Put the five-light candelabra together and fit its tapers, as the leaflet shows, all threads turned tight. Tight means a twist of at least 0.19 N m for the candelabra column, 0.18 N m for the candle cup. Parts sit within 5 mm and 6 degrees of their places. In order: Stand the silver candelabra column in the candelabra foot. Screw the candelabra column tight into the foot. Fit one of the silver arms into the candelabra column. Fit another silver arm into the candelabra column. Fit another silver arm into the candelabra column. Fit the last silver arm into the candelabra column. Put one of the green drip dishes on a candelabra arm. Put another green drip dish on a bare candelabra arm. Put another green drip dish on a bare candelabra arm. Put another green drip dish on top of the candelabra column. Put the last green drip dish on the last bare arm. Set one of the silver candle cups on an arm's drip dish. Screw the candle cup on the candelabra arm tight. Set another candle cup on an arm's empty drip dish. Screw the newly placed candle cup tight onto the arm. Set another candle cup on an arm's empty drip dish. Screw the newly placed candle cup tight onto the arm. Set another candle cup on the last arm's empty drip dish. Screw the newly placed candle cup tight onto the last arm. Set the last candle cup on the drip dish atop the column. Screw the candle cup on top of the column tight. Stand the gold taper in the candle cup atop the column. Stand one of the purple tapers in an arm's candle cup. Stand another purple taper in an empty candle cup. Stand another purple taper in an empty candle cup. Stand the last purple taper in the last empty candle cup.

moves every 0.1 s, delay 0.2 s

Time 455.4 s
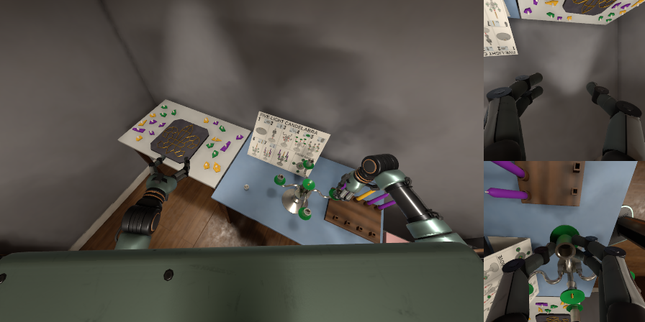C557 R608673318496600501455499411022t500480645i512519646m488518646e618606239 L437629331506525597402483510068t500543646i512459647m488458647e424620195

R499499499498557501500i500494498
R499499499498556500500t500509497i500493498
R499499500498558501500t500507498i500494499
R499499500498557501500t500509497i500493498m500494498
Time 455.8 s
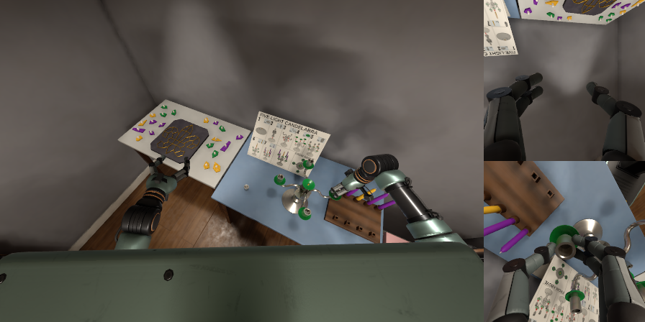C557 R608673318496600501404496471021t500480645i512519646m488518646e618606238 L437629331506525597402483510068t500543646i512459647m488458647e424620196

R499499500498557501500t500508497
R499499499498557501500t500509497m500493498
R499499499498557501500t500511496i500492497
R499499499498557500500i500491497m500492498
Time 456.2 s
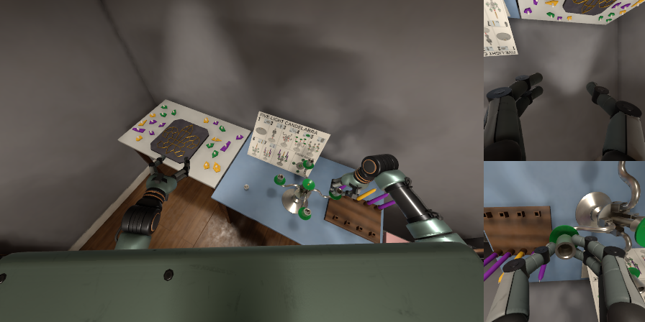C557 R608673318496600501414496551021t500480645i512519646m488518646e618606238 L437629331506525597402483510068t500543646i512459647m488458647e424620196

R499499500498558500500t500510497i500492498m500493498
R499498500498557501500t500511496i500491497m500492497
R499499499498557501500
R499499499498557501500
